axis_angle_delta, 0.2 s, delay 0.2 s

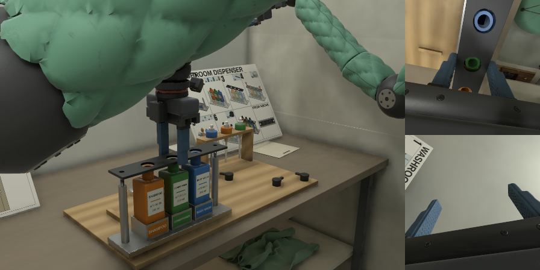R 937 -289 467, 60 76 -25, -18 44 88, 110. L 614 246 175, 0 0 -100, -100 2 0, 49. Base. Camera 7 753 444, 69 -67 -28, -70 -72 0

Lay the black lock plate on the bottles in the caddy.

right position: 0.0 0.0 0.0; rotation: 1.00 -0.01 -0.06 0.1
left position: -0.1 0.1 -0.7; gripper: 3.9
base: 0.0 0.0 0.0
